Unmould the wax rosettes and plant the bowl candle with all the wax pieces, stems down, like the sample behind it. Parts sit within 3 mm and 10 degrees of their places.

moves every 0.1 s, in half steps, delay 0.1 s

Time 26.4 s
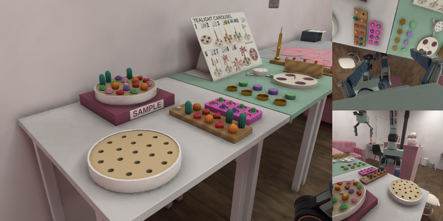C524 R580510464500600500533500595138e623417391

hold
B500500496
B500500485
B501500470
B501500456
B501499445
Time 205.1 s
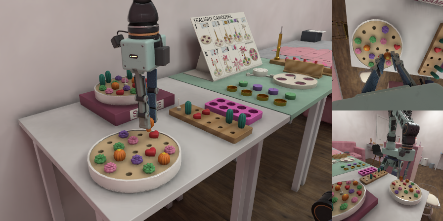C524 R489565390500600500538500592024e565452398

hold
R500500500
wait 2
R500516500
R500534500500498500500
R498542499
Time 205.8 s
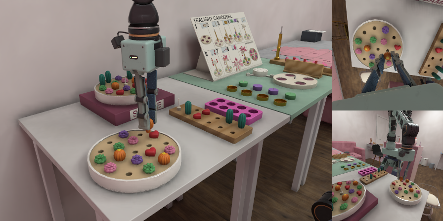C524 R489566390500600500538500592024e565453398

R500540500
R499528502500500500500e490516508
R500518500e494512508
R500512500
R500512500
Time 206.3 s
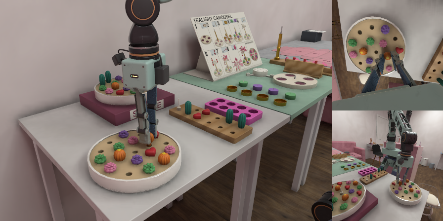C524 R489575390500600500537500593024e562457399

R500512500
R500508500
R500504500
hold
hold
R500502500500500500510
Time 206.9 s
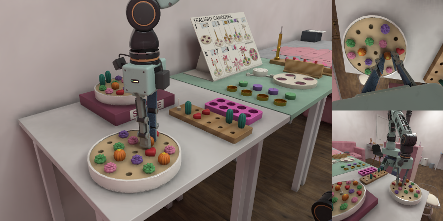C524 R489578390500600500537500593024e561459399

R500502500500500500506
hold
hold
R500490500
R500472500
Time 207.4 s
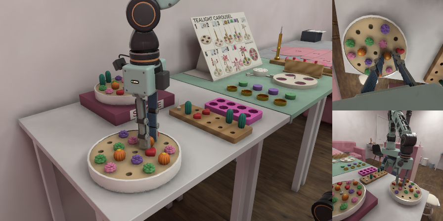C524 R489578390500600500537500593030e561459399

R515458510500498500500
R544454528500492500500
R573458545500488500500
R592468557500484500500
R603478562498482499500
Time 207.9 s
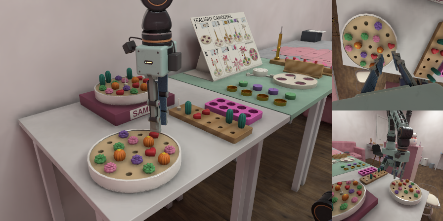C524 R498568396499600500533500595030e570448403

R609484567499480497500
R606490568501482498500
R605496566501482498500
R601500564499482497500
R592502557499484497500
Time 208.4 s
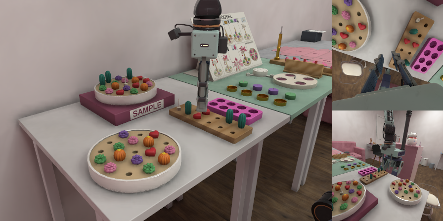C524 R526564414499600500516500599030e590433411

R573508545501488498500
R555512533500490500500
R538514523
R520512513501498498500
R507508504501498498500
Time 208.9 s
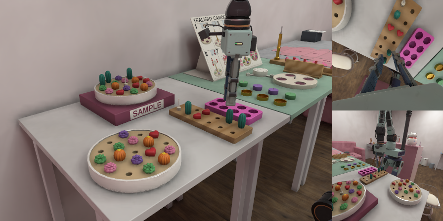C524 R545566425499600499505501600030e601429415

hold
hold
hold
hold
hold
R500516500
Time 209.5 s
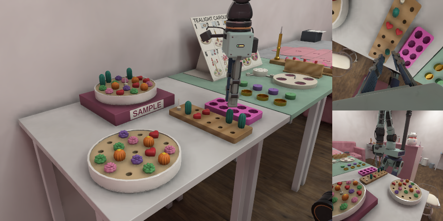C524 R546567426500600500504500600030e600429415

R498530499
R498536499
R500536500
R500530500
R500522500
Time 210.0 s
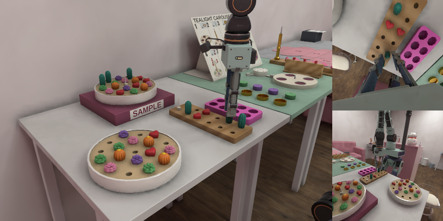C524 R546576426500600500504500600030e595433418

R499510502500500500500
hold
hold
hold
R500500500500500500484
hold
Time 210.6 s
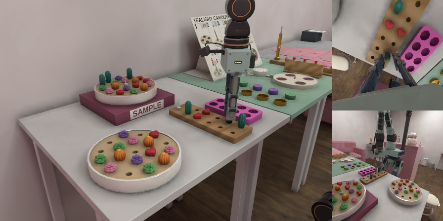C524 R546578426500600500504500600030e593434419

hold
hold
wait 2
R501500498500500500495
hold
R500500500
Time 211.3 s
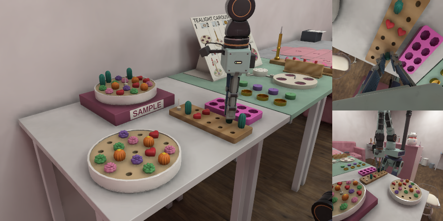C524 R546578426500600500504500600018e593434419

hold
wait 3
R498482499
R492462497
R466452489
R435454478
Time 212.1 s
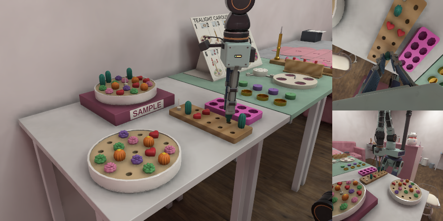C524 R544572425500600500504500600018e596432417

R406460468e468512493
R391466462
R384472460
R384478460
R380482460
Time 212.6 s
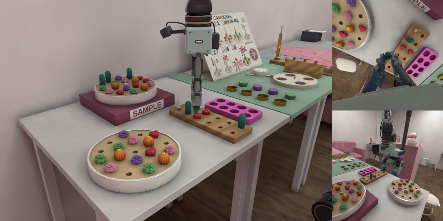C524 R517562416501600500504500600018e586437414

R384488460
R392492463
R407498470
R428504478
R448508484
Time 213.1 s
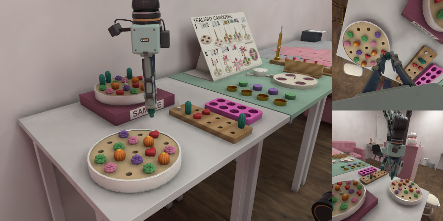C524 R488560405501600500504500600018e568452409

R468508490
R483508496
R497506498
hold
hold
